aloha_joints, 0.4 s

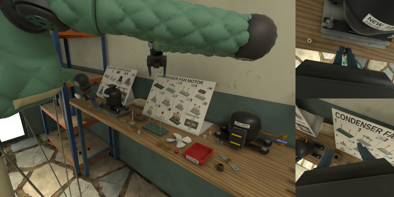R joints 65 67 -74 128 -121 68 42, 681 -276 284, 45 18 -88, 36 -93 0, 76. L joints 55 49 -96 130 -151 75 74, 530 118 54, 36 -10 -93, -27 -96 0, 14. Torso joints 821. Base. Camera -228 -720 459, 83 47 -31, 49 -87 0
[0.951, 0.855, -1.668, 2.274, -2.637, 1.302, 1.295, 0.13, 1.134, 1.165, -1.292, 2.236, -2.116, 1.188, 0.737, 0.69, 0.821, 0.000, 0.000, 0.000]

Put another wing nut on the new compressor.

[0.993, 0.872, -1.653, 2.337, -2.586, 1.349, 1.301, 0.00, 1.134, 1.165, -1.292, 2.236, -2.116, 1.188, 0.737, 0.69, 0.822, 0.000, 0.000, 0.001]
